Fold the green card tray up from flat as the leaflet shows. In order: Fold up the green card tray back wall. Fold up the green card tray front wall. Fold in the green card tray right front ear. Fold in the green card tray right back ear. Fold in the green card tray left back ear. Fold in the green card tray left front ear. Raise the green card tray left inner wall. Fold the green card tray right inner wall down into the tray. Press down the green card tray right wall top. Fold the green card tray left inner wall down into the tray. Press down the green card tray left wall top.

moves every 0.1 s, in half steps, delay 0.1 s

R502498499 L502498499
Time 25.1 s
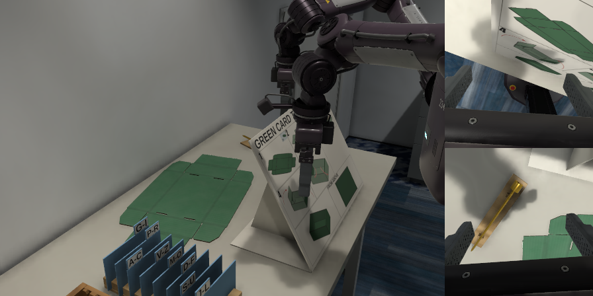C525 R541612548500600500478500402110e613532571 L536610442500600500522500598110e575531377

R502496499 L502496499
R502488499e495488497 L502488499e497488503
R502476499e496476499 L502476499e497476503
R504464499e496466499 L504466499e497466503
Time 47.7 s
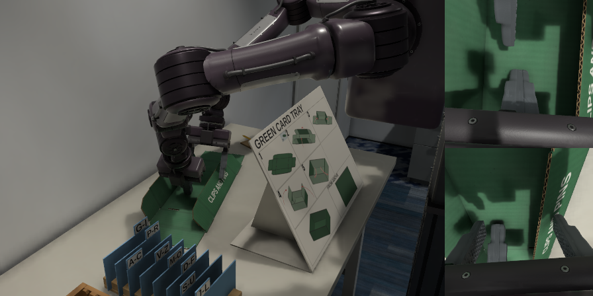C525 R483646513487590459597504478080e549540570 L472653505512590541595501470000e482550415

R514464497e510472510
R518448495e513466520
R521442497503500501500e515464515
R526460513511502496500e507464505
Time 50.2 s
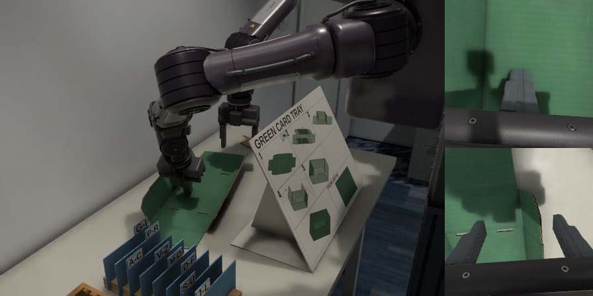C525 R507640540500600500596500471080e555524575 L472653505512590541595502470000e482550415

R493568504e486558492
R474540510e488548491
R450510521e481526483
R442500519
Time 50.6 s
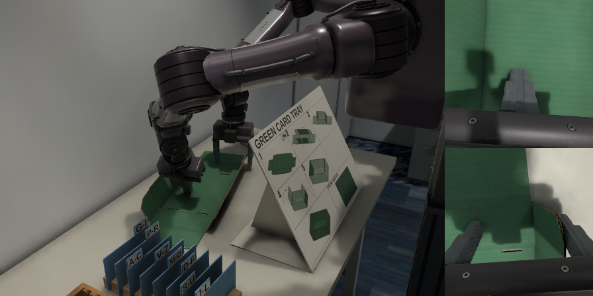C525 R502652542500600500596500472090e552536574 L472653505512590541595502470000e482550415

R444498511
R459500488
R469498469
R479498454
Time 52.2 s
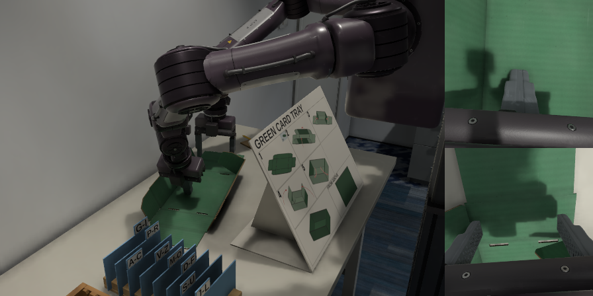C525 R490646546499600500596500472090e548536568 L472653505512590541595501470000e482550415

R457434508500502500500
R446464510504510507500
R443498509506516515500
R466534505504512511500
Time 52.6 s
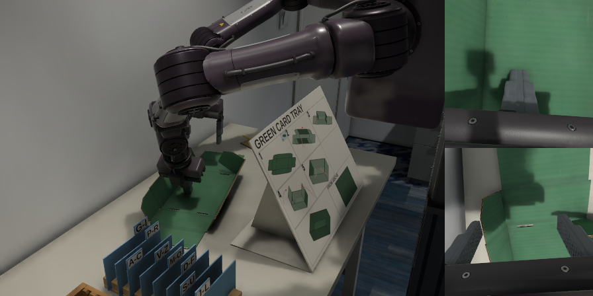C525 R481635547497600501595503469090e546530566 L472653505512590541595501470000e482550415

R489560501
R501574502e483548478
R507568501499498498500
R533540498496490493500e501532502
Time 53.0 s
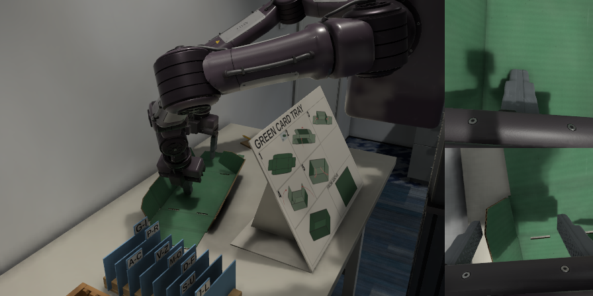C525 R476648548493600503593507464090e544538562 L472653505512590541595501470000e482550415

R559512495495484487500e513512520
R566502491497488490500
R556500482
R534500472499496498500
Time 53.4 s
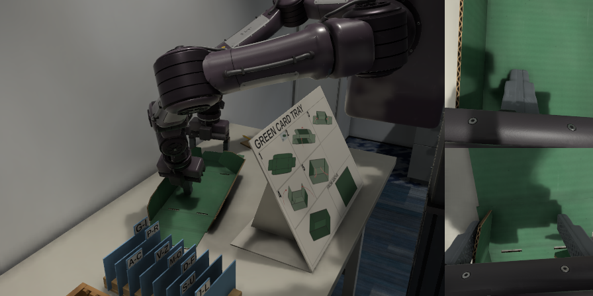C525 R485652547499600500596501472090e546541566 L472653505512590541595501470000e482550415

R513498461499492498500
R497498454500484500500
R491500455500478500500
R487500457500476500500
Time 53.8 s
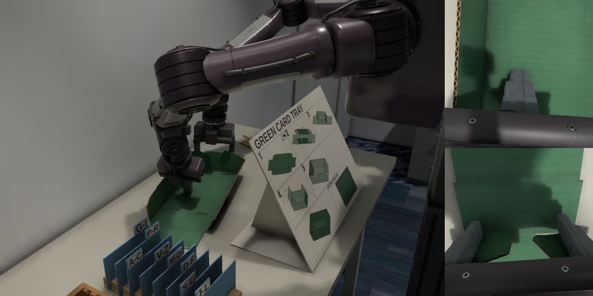C525 R489651538499600500598501481090e546541566 L472653505512590541595501470000e482550415

R485498458500474500500
R484498459500470500500
R486498467500474500500
R503498510500498500500
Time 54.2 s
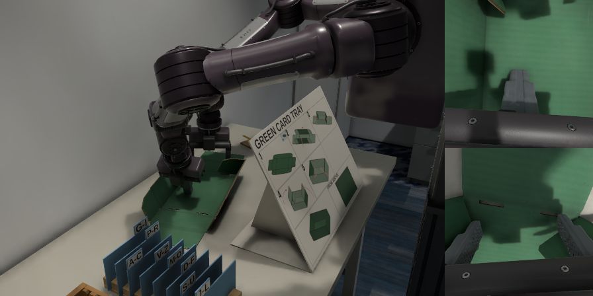C525 R486652530500600500600500499090e542541559 L472653505512590541595501470000e482550415

R521498557500524500500e523494537
R528498574498536501500e528496551
R524498564498534501500
R516500537500522500500
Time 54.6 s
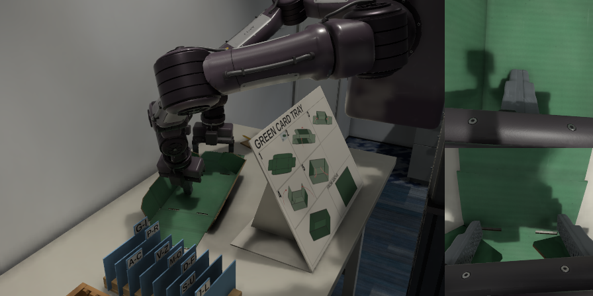C525 R489651539500600500599500485090e545540564 L472653505512590541595501470000e482550415

R506500510
hold
hold
hold
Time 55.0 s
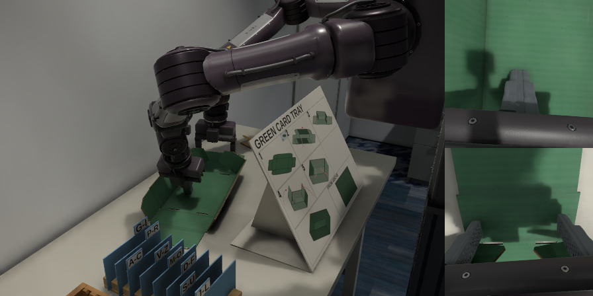C525 R490651542500600500598500478090e547540568 L472653505512590541595501470000e482550415

hold
R505470504500506500460 L508496493493500499540
R505440504500510500460 L505476493489498501540
R502418495500508500460 L498448497486496503540
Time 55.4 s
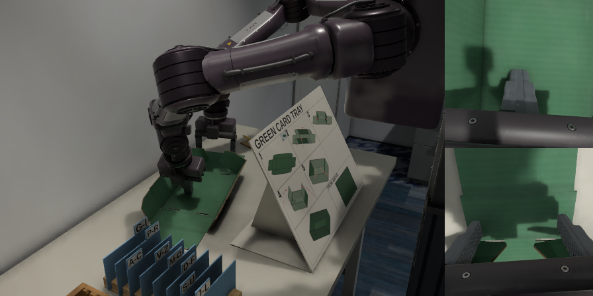C525 R490647543500600500597500475090e548538569 L473653504512592538595500470000e482550415

R497412474498506501500 L494434490484498504540
R487438441490504503500e490474487 L488436475481498506540e493452513
R479476413480500505460 L485448456478498506540e496454509
R473512403467500507460 L481458446478500506540e497462502
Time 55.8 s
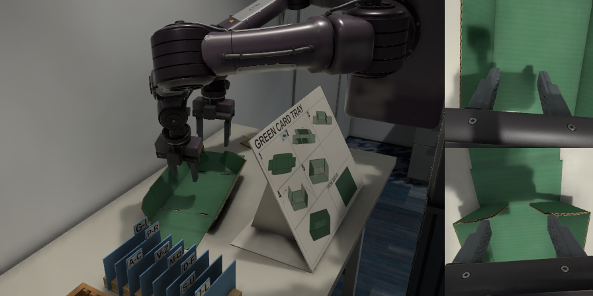C525 R489632536498600497596501472067e549530570 L471641502508596528596501472045e481541416

R474540405458500512460 L479466438478500506531e501468497
R478562420457500513460 L472476438478500506500
R486574442461500513460 L467488441481500506500
R494564469475500509464 L460498445484500504500
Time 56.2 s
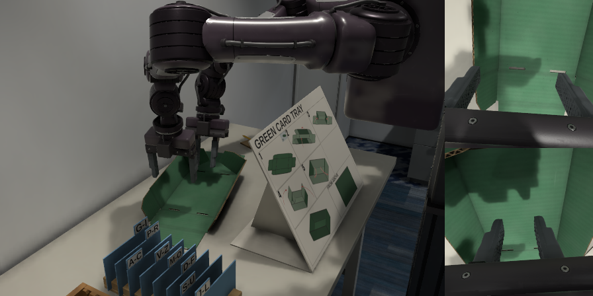C525 R482642514491594466596499472029e549541570 L464633487503599511596500472090e481534415

R501546493 L457508448486500503500
R503530501 L460510458489500504500
R503520501 L472508470492500502500
R503516501 L488502484497500502500
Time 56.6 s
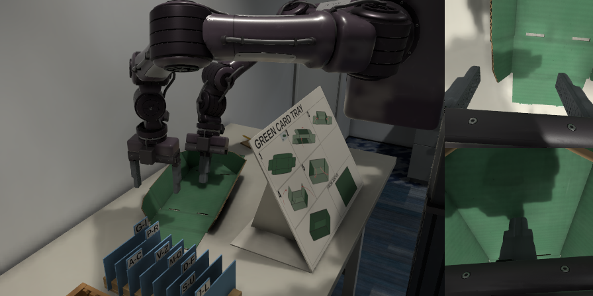C525 R482651512488591459596500472000e550551569 L455635476500600501596500472090e481533414

R504514503 L500500496
R503514501
R503514501
R503516501
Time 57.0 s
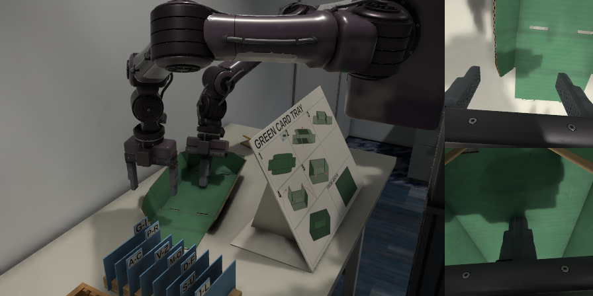C525 R482653512488591459596500472000e550552568 L454635475500600500596500472090e481533414

hold
hold
L502532499
L504562500e496528521
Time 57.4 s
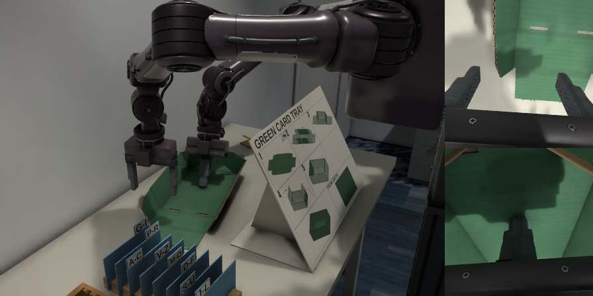C525 R482653512488590459596500472000e550553568 L454636475500600501596501472090e481533414

L504574500e495532528
L506568499
L532542487
L555510479
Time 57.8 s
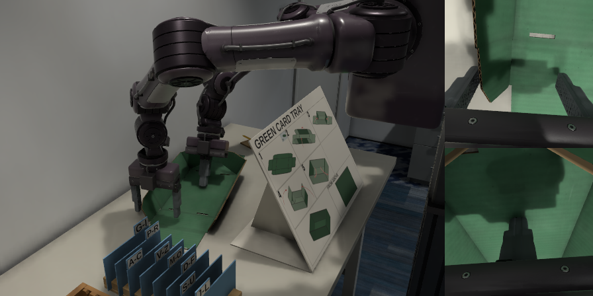C525 R482653512488590459596500472000e550552568 L456652475500600500596500472090e481540418

L562498479
L558500488
L544500510
L534498532
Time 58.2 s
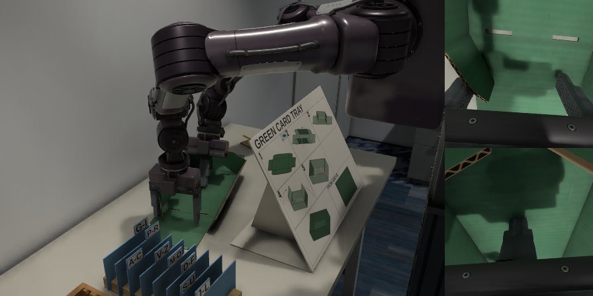C525 R482653512488590459596500472000e550552568 L468652472499600501596501472091e482540411

L524498546
L518500552
L516500553e497504552
L517498555e498502558
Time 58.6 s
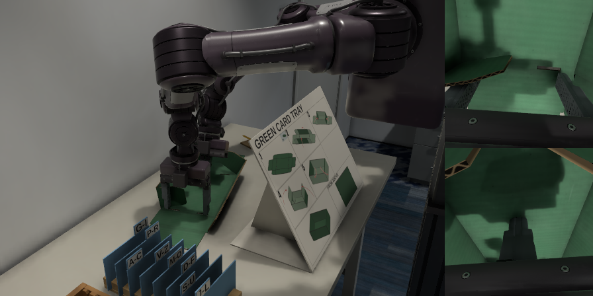C525 R482653512488590459596500472000e549552568 L473652481500600500596500473091e481542418

L515496556
L513498543
L497500490
L480500431
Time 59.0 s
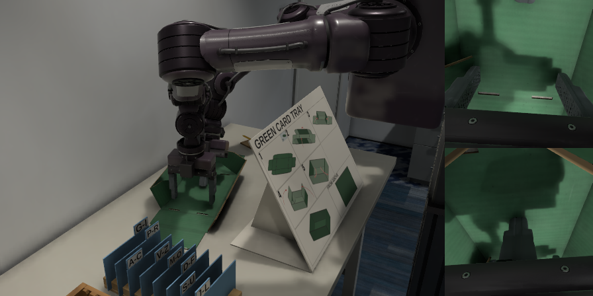C525 R482653512488590459596500472000e549552568 L476651491500600500596500473090e481543428

L472498401
L473492403e505482424
L491464434
L513434470
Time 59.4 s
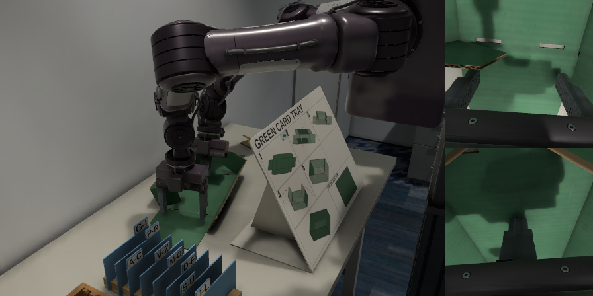C525 R482653512488590459596500472000e549552568 L471650471500600500596500472090e482540412

L533428489
L546436492
L558464486
L563498481e505498488
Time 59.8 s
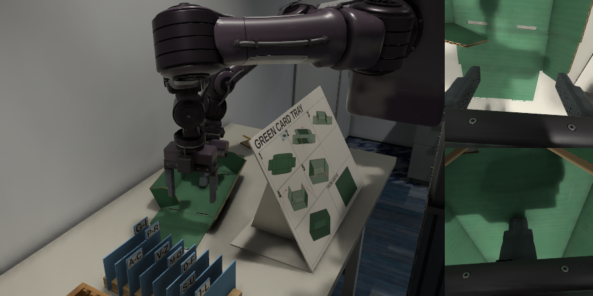C525 R482653512488590459596500472000e549552567 L479635468499600501596501472090e484533403

L542536488
L512560498
L501572502
L495570503
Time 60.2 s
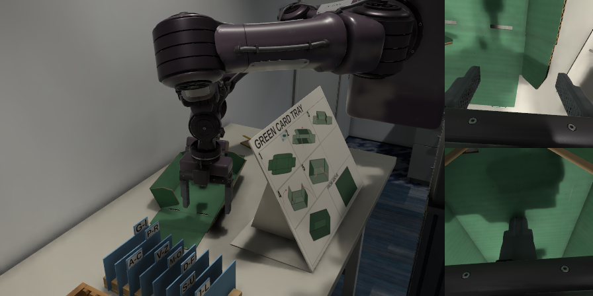C525 R482653512488590459596500472000e549552568 L485644466500600500596500472090e484536402

L469542506
L441510513
L436498517e494494526
L447498520e493496533
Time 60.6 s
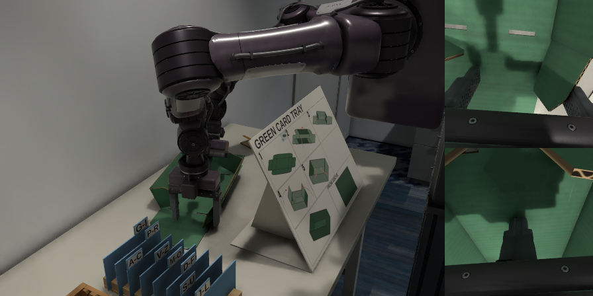C525 R482653512488590459596500472000e549552568 L477652468500600500596500472091e483541406

L469500531500496500500e494502538
R504516500 L490500540500492500500
L504498544500486500500
L511496544500480500500
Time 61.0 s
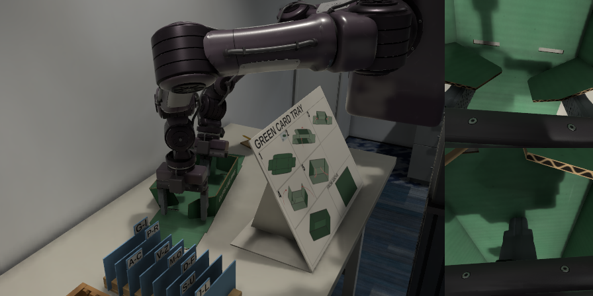C525 R481653512488590459596500472000e549552568 L471652475500600500597500476091e482541413

L515498544501474502500
L518498545501472502500
L519500542500470500500
L517498534500474500500
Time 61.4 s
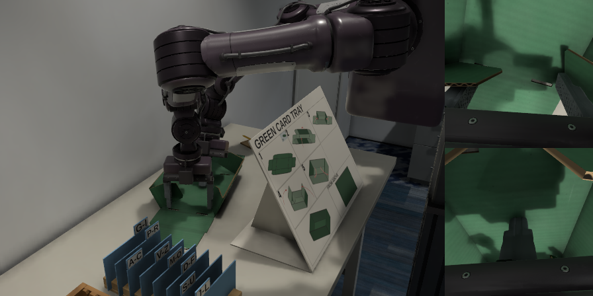C525 R481653512488590459596500472000e549552568 L475651485500600500600500496090e481543420

L499498489500498500500
L480498445500524500500e499482457
L474500425500536500500e500478447
L478500437500536500500e503484452
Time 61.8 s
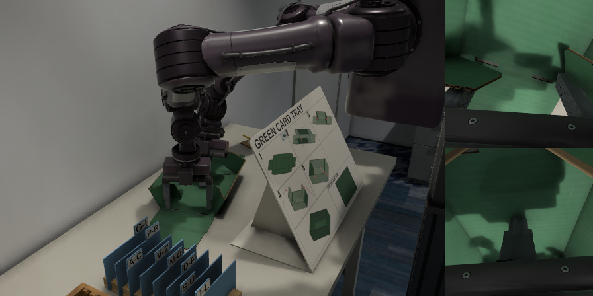C525 R481653512488590459596500472000e549552568 L473651480500600500600500491090e481543419

Re495504491 L487500464500522500500e502490476
hold
hold
hold
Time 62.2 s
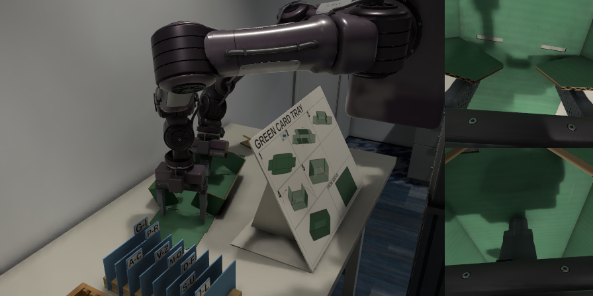C525 R481653512488590459596500472000e549552568 L471651473500600500598500478090e482540412

hold
hold
L498492492500520500520
L495486487501544502500
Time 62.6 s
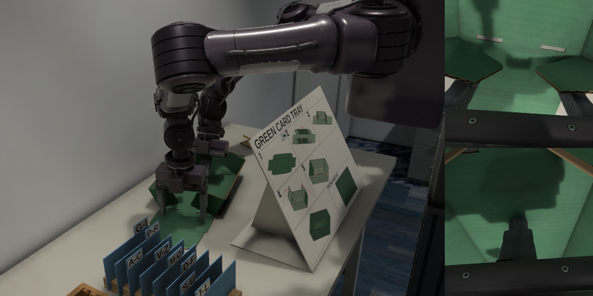C525 R481653512488590459596500472000e549552568 L471651473500600500598500478090e482540412

L492486482503560501500
L493488479503570501500
L493490479504574503500e504494475
L494494481504574503500e503500473
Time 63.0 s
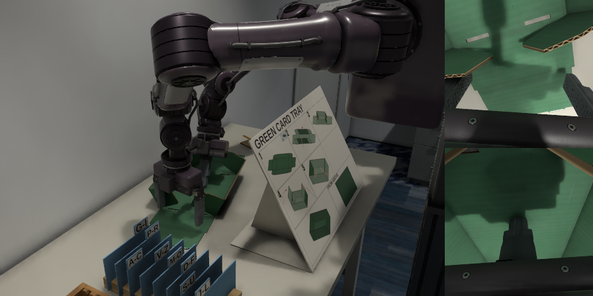C525 R481653512488590459596500472000e549552568 L469649469499600502579502439110e482537408

L494496478503574501500e506506474
L493494479503574501500
L494496481504574503500
L496498481502574503500e505504484
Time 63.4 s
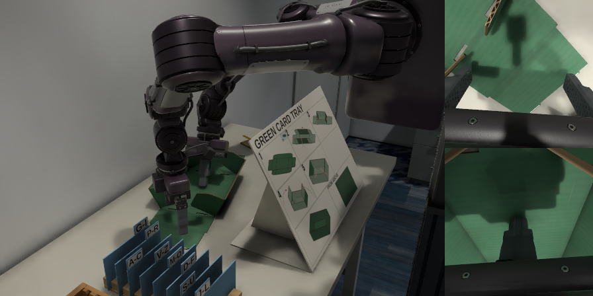C525 R481653512488590459596500472000e549552568 L467647464500600505527505404110e484537402

L502498483501576502500
L504502486503572501500e504510486
Re499512494 L502512492503552501500e504514491
L503520494501532502500
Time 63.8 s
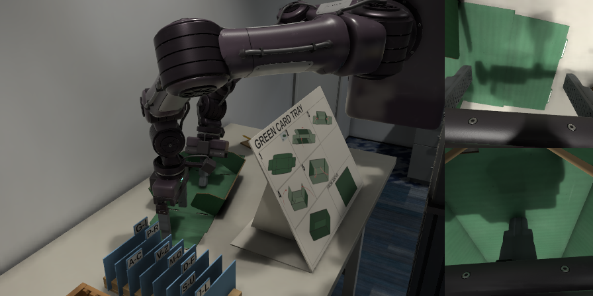C525 R481653512488590459596500472000e549552568 L467648461502600506473507404110e485537398

L503514498501514502500
hold
L500498500500500500500
L500498500
L500502500
